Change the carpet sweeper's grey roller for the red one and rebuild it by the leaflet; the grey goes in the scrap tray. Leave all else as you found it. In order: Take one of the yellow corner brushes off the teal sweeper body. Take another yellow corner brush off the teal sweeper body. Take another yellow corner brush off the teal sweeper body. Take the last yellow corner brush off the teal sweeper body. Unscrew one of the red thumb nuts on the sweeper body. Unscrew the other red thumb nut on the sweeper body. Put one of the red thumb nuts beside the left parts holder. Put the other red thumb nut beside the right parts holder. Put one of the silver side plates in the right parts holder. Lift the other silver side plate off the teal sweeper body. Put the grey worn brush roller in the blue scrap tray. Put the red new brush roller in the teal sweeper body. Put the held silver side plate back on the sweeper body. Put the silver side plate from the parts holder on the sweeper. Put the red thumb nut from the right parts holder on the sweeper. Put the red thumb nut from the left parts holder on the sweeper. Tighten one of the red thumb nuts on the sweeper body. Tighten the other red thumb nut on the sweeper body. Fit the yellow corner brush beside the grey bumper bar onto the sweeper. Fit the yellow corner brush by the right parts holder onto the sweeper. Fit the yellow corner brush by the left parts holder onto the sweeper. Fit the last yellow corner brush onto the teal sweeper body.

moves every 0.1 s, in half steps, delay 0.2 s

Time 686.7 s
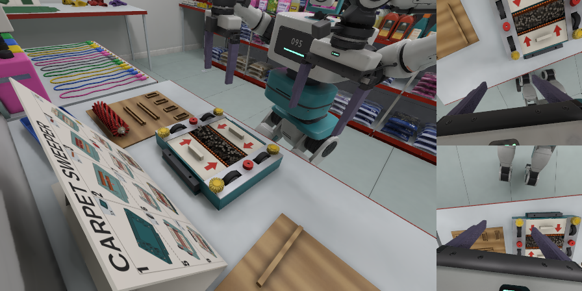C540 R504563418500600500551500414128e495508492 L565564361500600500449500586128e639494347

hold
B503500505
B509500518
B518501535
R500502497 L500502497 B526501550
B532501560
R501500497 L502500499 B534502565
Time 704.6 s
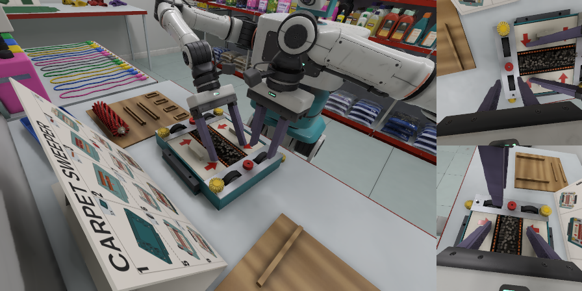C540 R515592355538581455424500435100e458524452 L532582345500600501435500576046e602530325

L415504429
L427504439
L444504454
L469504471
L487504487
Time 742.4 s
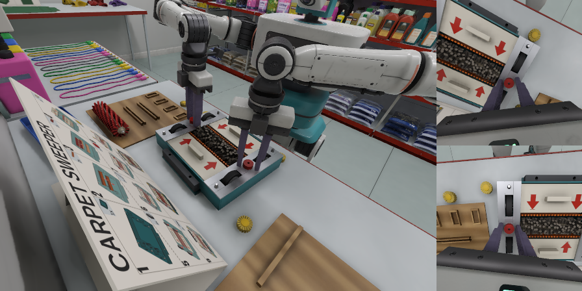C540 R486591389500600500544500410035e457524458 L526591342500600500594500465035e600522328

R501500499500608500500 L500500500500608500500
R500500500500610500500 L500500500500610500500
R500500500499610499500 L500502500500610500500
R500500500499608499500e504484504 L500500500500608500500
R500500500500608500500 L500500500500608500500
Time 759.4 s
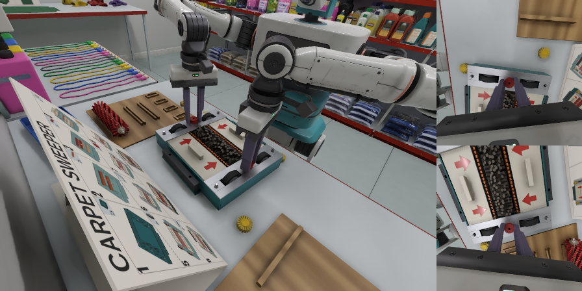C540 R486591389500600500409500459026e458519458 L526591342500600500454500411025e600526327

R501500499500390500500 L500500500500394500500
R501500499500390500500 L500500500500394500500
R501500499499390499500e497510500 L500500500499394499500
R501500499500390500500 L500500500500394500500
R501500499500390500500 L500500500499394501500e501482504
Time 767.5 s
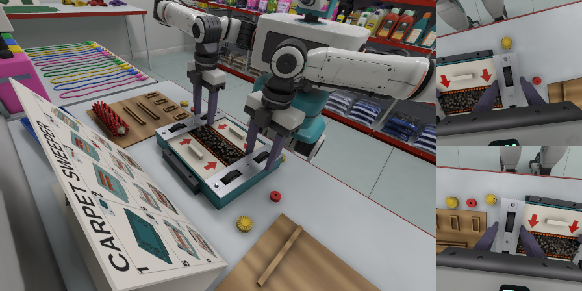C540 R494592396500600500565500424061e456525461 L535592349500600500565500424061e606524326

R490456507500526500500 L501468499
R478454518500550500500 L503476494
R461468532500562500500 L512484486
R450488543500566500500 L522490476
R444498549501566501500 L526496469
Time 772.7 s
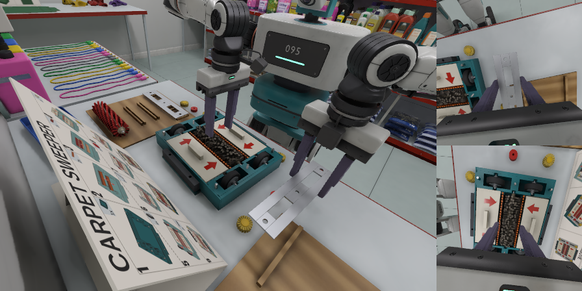C540 R506582366500600500424500435058e472514433 L557583323500600500565500424061e631524324

R499550501
R500542500
R500532500
R501524501
hold
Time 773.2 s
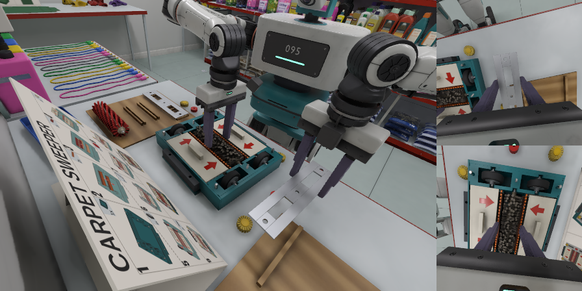C540 R506592366500600500424500435058e471518432 L557583323500600500565500424061e631524324

R500504500
R500502500500500500460
R500502500500500500460
R500502500500500500460
R500504500500500500460
R500502500500500500490
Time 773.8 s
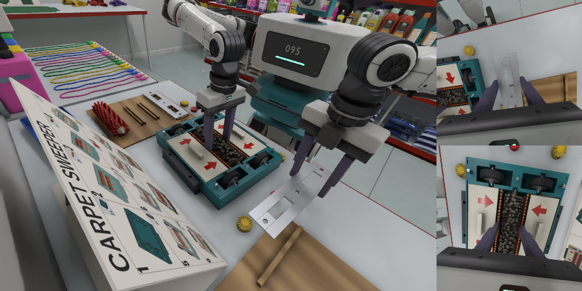C540 R506594366500600500424500435052e470520432 L557583323500600500565500424061e631524324

R500502500500500500490
R500502500500500500490
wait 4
R500480500
R500456500
R499440499
R497438500
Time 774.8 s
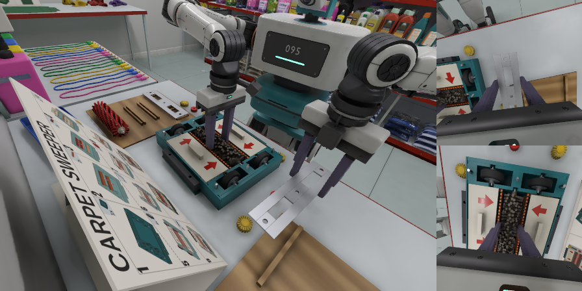C540 R506593366500600500424500435048e471519432 L557584323500600500565500424061e631524324

R489432505497498503500
R473430515494496506500
R443450530494496508500e479472553
R419478543493496510500
R407494548491496508500
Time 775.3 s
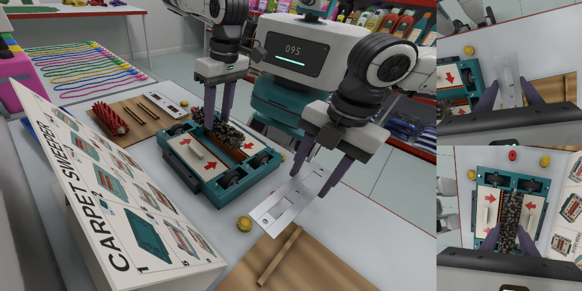C540 R503575367498600498425497434047e471512436 L557583323500600500565500424061e631524324

R404498551493496507500
R406498552494496508500
R407500551493498510500
R407500548493498510500e479514582
R406498549493496510500e485516579
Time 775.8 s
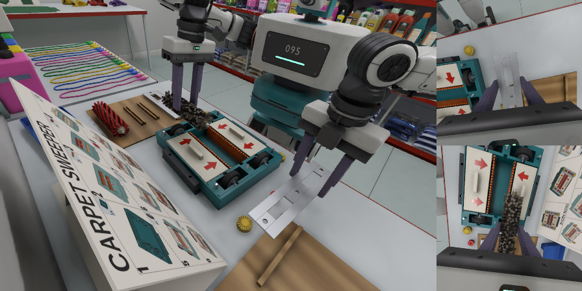C540 R479572380490599490428486432047e460513458 L557583323500600500565500424061e631524324

R407498551493496510500e487522579
R407498551493496510500e492524578
R406498549493496507500
R407498548493496507500
R403502544493496510500
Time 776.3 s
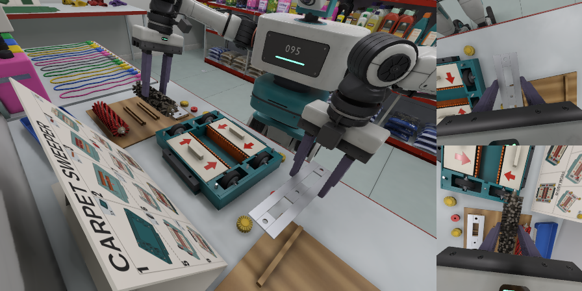C540 R453572394482597481432474431047e456518481 L557583323500600500565500424061e631524324

R400504535493496510500
R398508518491498508500
R397512500491498508500
R401516479490496510500e495506483
R407520459490496510500e493500467
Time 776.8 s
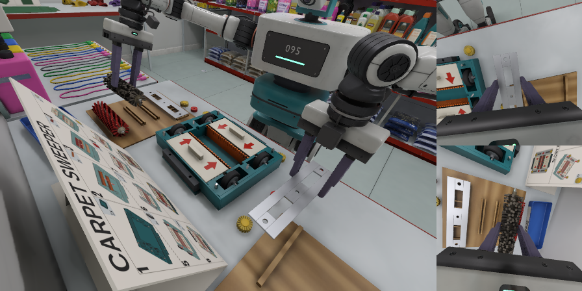C540 R426573404477594473437465431047e456526494 L557583323500600500565500424061e631524324

R413524442490496510500
R419526431490496510500
R426526424490496510500
R432524424490496510500
R443520435491498508500
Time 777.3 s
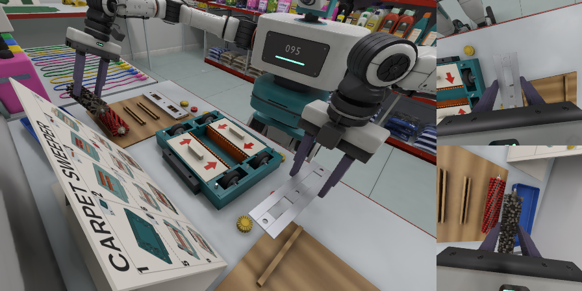C540 R400580393471589465443454432047e454528483 L557583323500600500565500424061e631524324

R457514450494498506500
R479506470
R496500487496500501500
hold
hold
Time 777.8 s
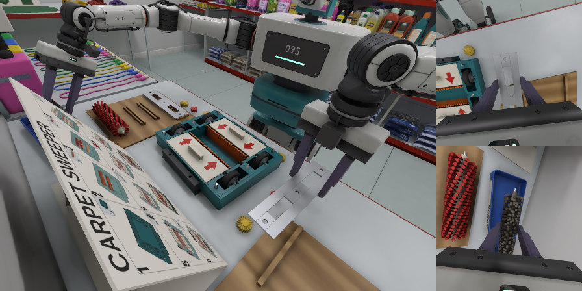C540 R386585379468585459447448433047e454532466 L557584323500600500565500424061e631524324

hold
hold
hold
hold
R494512491
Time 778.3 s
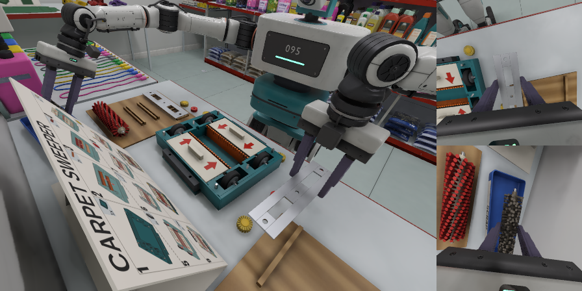C540 R386585379467585458447447434047e454532467 L557583323500600500565500424061e631524324

R490526484
R488532481
R489530483
R489530486
R489528486
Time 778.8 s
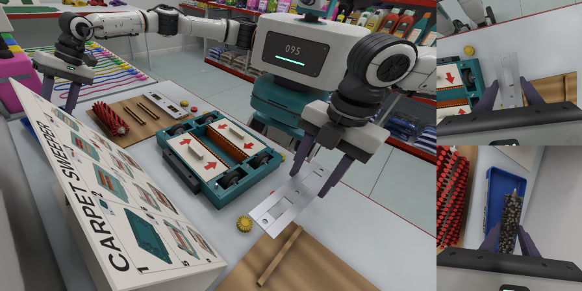C540 R384590375467585458447447434047e454534462 L557584323500600500565500424061e631524324

R490522487
R493514493501500501500
R497506497
hold
R500502500
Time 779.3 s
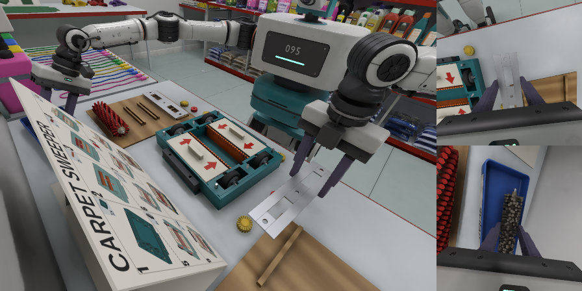C540 R382596372467585458448447433047e455538455 L557583323500600500565500424061e631524324

hold
hold
R500502500500500500511
hold
hold
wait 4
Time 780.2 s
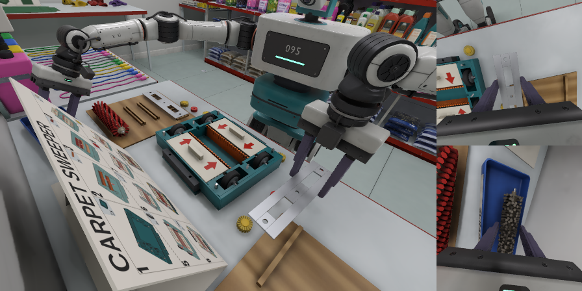C540 R382597372467585458448447433058e455538455 L557584323500600500565500424061e631524324

hold
hold
R506484509
R512466516501500499500
R511452517507502493500
R507444510516504488500
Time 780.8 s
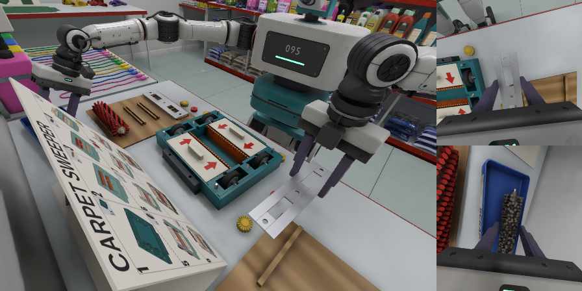C540 R382595373467585458448447433058e455537457 L557584323500600500565500424061e631524324

R515444510519506485500
R545456526523506481500
R566468545526508478500 L500498500
R577484554526508478500
R584498558527508476500
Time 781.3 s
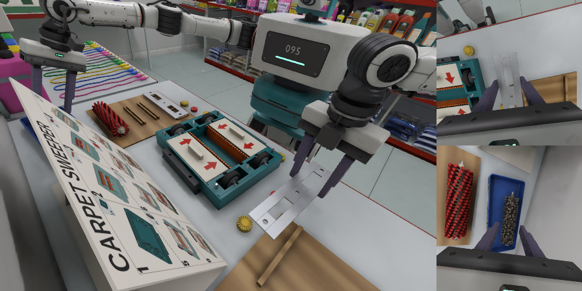C540 R388582378476593472440463429058e459529447 L557584323500600500565500424061e631524324

R585504559526508475500
R580506554524508476500
R557518539517506483500e495496521
R535528522510502490500
R515522510
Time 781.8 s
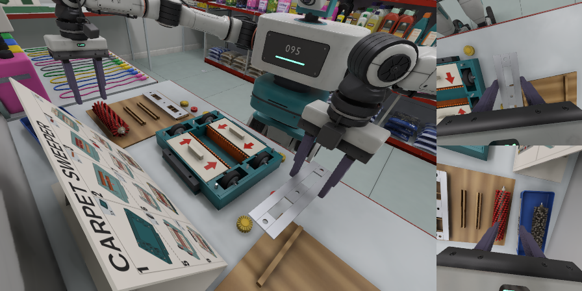C540 R410580392496600496430494429058e458525454 L557583323500600500565500424061e631524324

hold
hold
hold
hold
R504520496
R507542493
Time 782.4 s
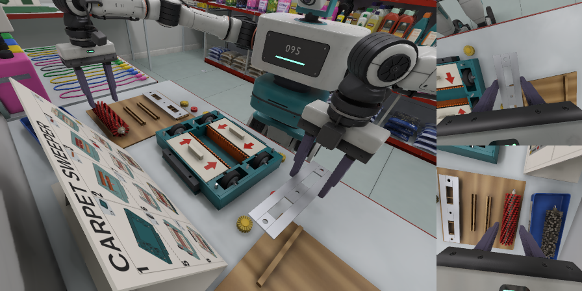C540 R414584395500600500429500430058e457525456 L557583323500600500565500424061e631524324

R506548497
R503542500
R500532500
R501524499
hold
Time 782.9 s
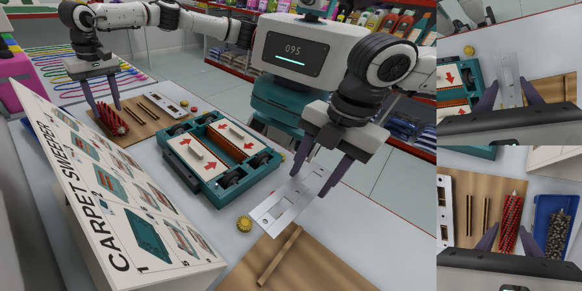C540 R415593394500600500429500430058e456529457 L557583323500600500565500424061e631524324

R500502500
hold
R500500500500500500460
R500500500500500500460
R500500500500500500460
R500500500500500500460
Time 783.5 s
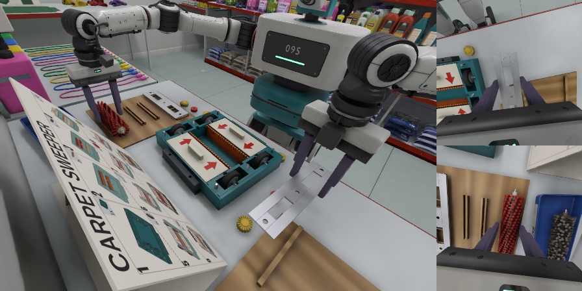C540 R415596394500600500429500430058e456530458 L557583323500600500565500424061e631524324

R500500500500500500490
R500500500500500500490
R500500500500500500490
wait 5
R500476500
R500450500
R501426499
R509418497500502500500
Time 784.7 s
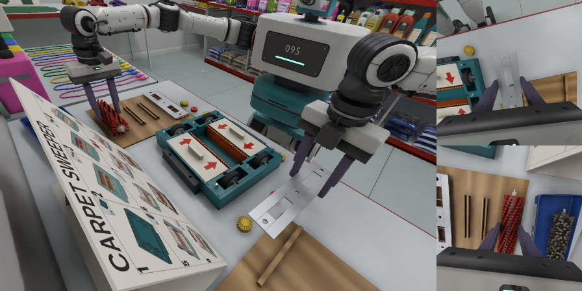C540 R415593394500600500429500430049e456530458 L557584323500600500565500424061e631524324

R534428489
R567448480500502500500
R585472473
R595490472e503484511
R598500469499502499500e503486503
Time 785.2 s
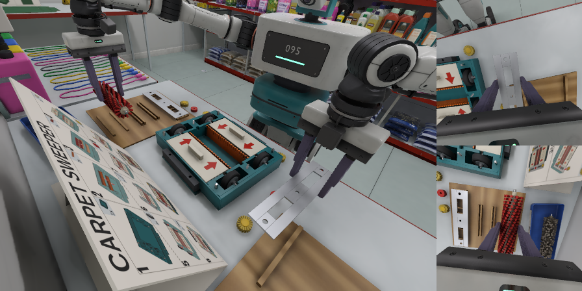C540 R425575391499600500428500431049e457521457 L557583323500600500565500424061e631524324

R599502471
R598500469500502497500
R598500469
R598500469500502500500
R599500471
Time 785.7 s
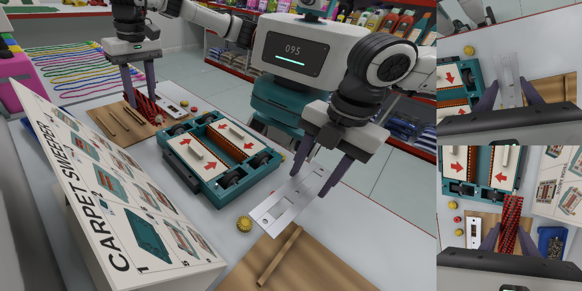C540 R452575383500600500427500432049e458518458 L557583323500600500565500424061e631524324

R599500471499502499500
R598500469500502497500e520486461
R598500469500502497500e526482455
R598500469
R597500470500502500500
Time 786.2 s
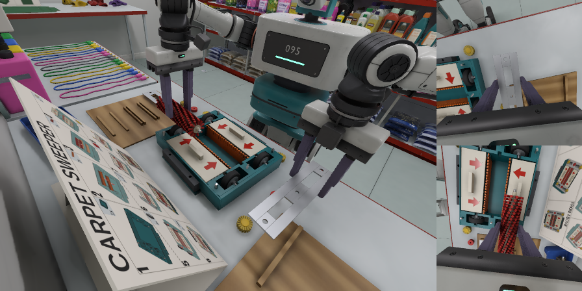C540 R480575374500600500425500433049e462515448 L557583323500600500565500424061e631524324

R594500470
R578500474
R558500483499502499500
R531498492
R509498497
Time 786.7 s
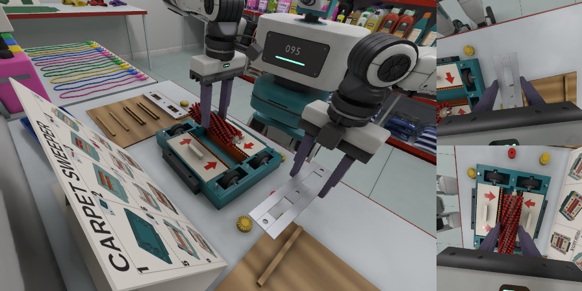C540 R504576367499600500424500434049e471512435 L557583323500600500565500424061e631524324

hold
R500500500
hold
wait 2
R500518500
R500538500
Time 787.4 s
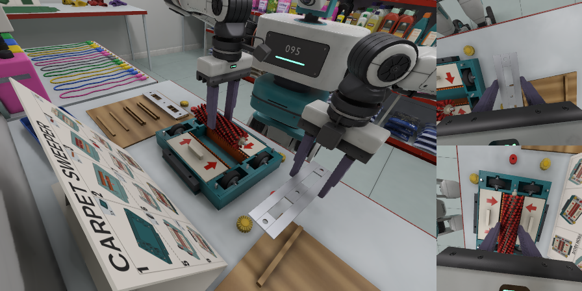C540 R506576366500600500424500435049e473512433 L557583323500600500565500424061e631524324

R500546500
R500544500
R500542500
R499538501e497512497
R500530500e499506499
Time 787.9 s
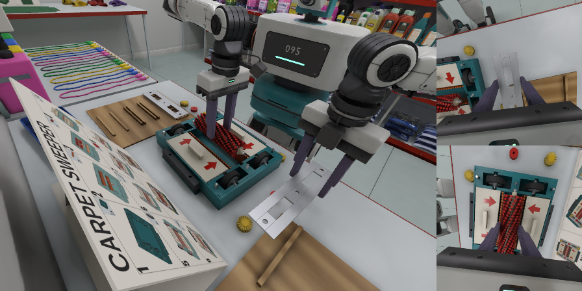C540 R506585366500600500424500435049e471516432 L557583323500600500565500424061e631524324

R500522500
R500518500
R500516500
R500510500
hold
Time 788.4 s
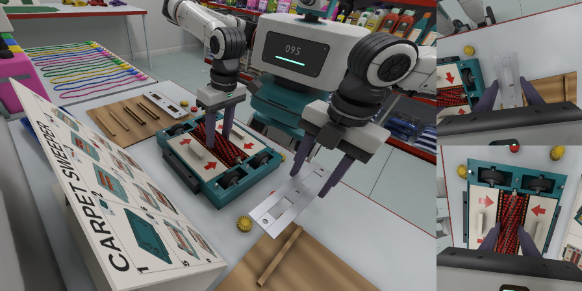C540 R506593366500600500424500435049e471519432 L557583323500600500565500424061e631524324

hold
R500502500500500500510
R500502500500500500509
hold
hold
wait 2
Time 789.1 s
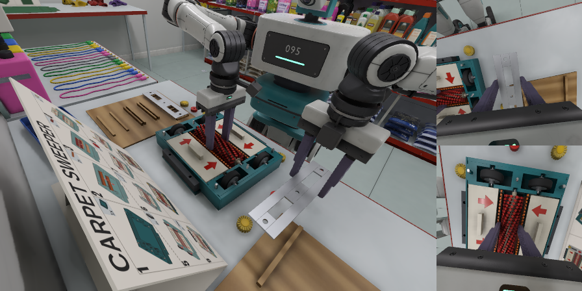C540 R506594366500600500424500435054e471519432 L557583323500600500565500424061e631524324

hold
hold
hold
hold
R500484500
R497462503
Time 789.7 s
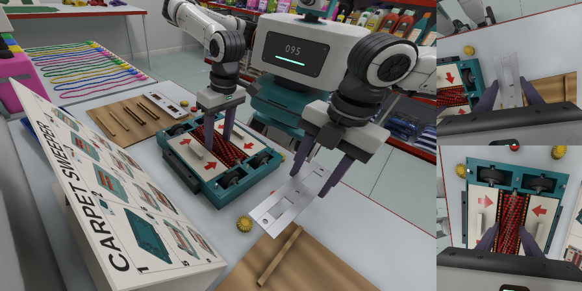C540 R506594366500600500424500435058e471519432 L557583323500600500565500424061e631524324

R484446521500498500500
R468444542500498500516
R451462561500498500500
R442488575
R436500581501496499500
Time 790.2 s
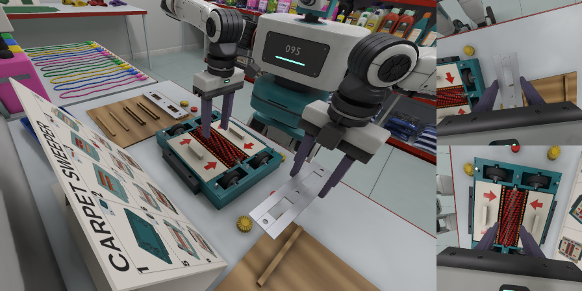C540 R501583372500600499425499434058e466515442 L557583323500600500565500424061e631524324

R436500581e466504591
R436500581501498501500e473506593
R438500582501498501500
R436500581
R436500581501498501500
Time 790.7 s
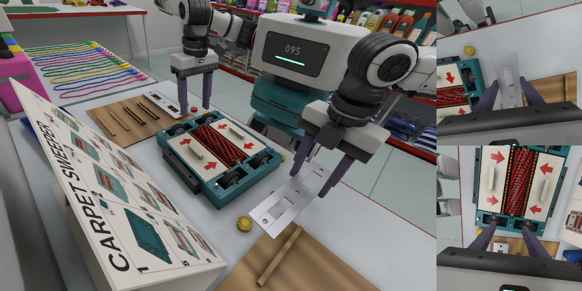C540 R486582392500600499426500432074e458517462 L557583323500600500565500424061e631524324

R436500581503496500500
R438502580
R439512578501498501500e507526585
R445524573501498501500e511524575
R464536546e508526548
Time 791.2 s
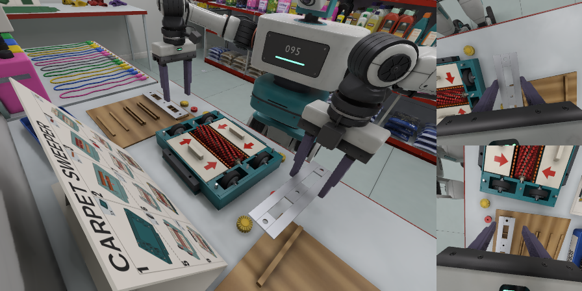C540 R468583414500600500428500431074e455524488 L557583323500600500565500424061e631524324

R484544521e502522523
R494530506
R499510501
hold
hold
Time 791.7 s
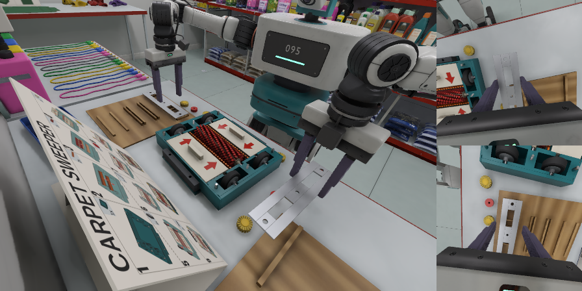C540 R460591425500600500429500430074e457530500 L557583323500600500565500424061e631524324

hold
R500518500
R499534501
R500540503
R501536501
R499528501
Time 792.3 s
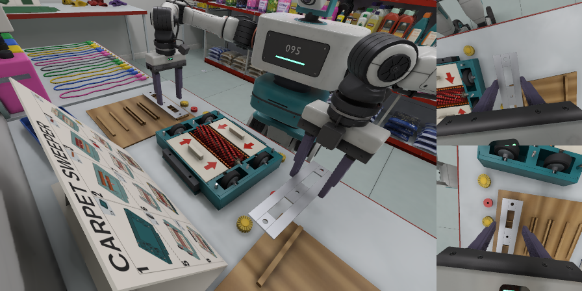C540 R460595425500600500429500430074e457531500 L557583323500600500565500424061e631524324

R500518500
R500510500
hold
hold
R500498500500500500460
